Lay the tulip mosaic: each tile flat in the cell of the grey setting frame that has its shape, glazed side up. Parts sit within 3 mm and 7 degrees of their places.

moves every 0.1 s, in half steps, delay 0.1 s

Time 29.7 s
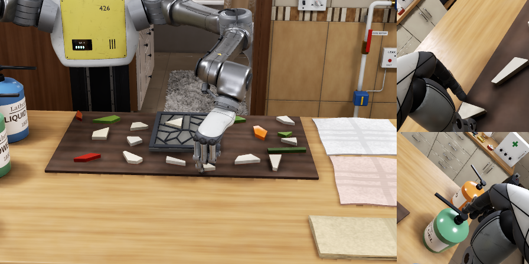C525 R371600607500600500514500401104t509490633i525612635m507613635r489613631e297587665 L510674571500600500553500585016t515472634i516427635m507453580r489457571e532613679

Lt501496500i500504500
Li500504500
Lt500501500i500503499
Lt500496499i501507498m500500499r500500499
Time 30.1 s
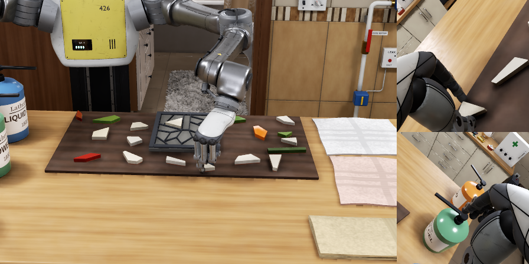C525 R371600607500600500514500401104t509490633i525612635m507613635r489613631e297587665 L510674571500600500553500585012t515470634i516429636m507453580r489457571e532613679

Lt501491498i502510497m500500497r500500497
Lt501488497i502511497m500500496r500500497
L499494503t501488497r500500497
L499480503t501488497m500500497r500500497
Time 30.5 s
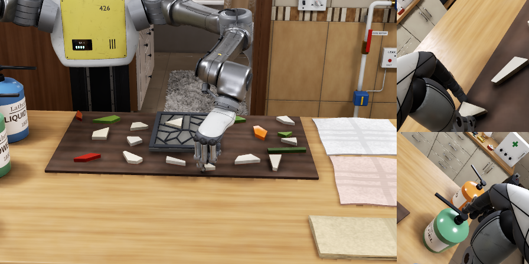C525 R371600607500600500514500401104t509490633i525612635m507613635r489613631e297587665 L510674571500600500553500585011t515469634i517432635m507452576r489457568e533613679

L497462504t501489497m500500497r500500497
L487440514t501489497m500500497r500500497e502468504
L474426527499504498500t501489497m500500497r500499497e509454509
L450440551500510500500e521460523
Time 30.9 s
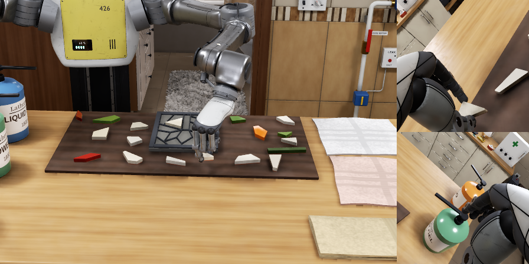C525 R371600607500600500514500401104t509490633i525612635m507613635r489613631e297587665 L508665573500600500553500585011t515469634i517431635m507452573r489457564e534608680

L430464569500514500500t501490497m500500497r500499497e527470531
L421486578500516500500e526480527
L419496579503518501500t501490497m500499497r500499498
L419504579503518501500
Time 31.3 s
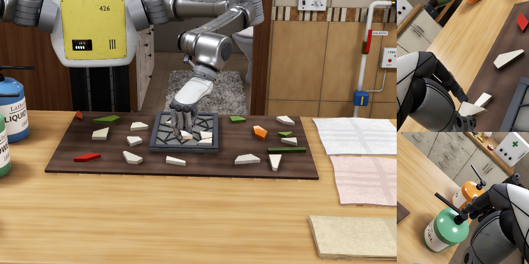C525 R371600607500600500514500401104t509490633i525612635m507613635r489613631e297587665 L491659589501600499563500578011t515469634i517431635m507452569r489455561e541599689

L422512575501516502500
L440526559501512502500t501489498r500499500
L464534535
L483526516501504502500
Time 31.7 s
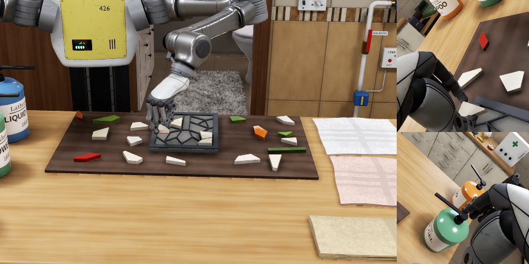C525 R371600607500600500514500401104t509490633i525612635m507613635r489613631e297587665 L478663601501600500569500572011t515469634i517431635m507451568r489454560e544600691

L494510505
hold
hold
L499508503500502500500e494502492
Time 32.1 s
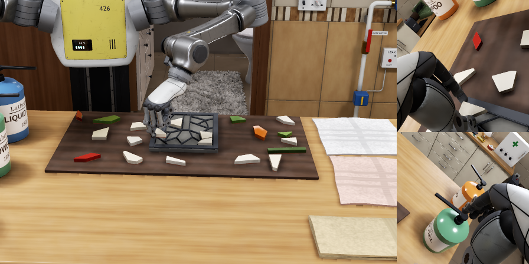C525 R371600607500600500514500401104t509490633i525612635m507613635r489613631e297588665 L477665601500600500570500572011t515469634i517431635m507451568r489454561e544601691

L499518503500504500500
L501518502
L501514502t501492498i501508498
L501508502t500497499i500503499
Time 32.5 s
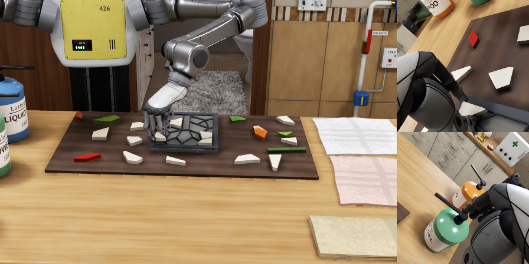C525 R371600607500600500514500401104t509490633i525612635m507613635r489613631e297588665 L477669601500600500571500570011t515469634i517431635m507451568r489454561e544602691

Lt500501500i500499500
L499500503
Lt500501500i500499500
L499498503t500501500
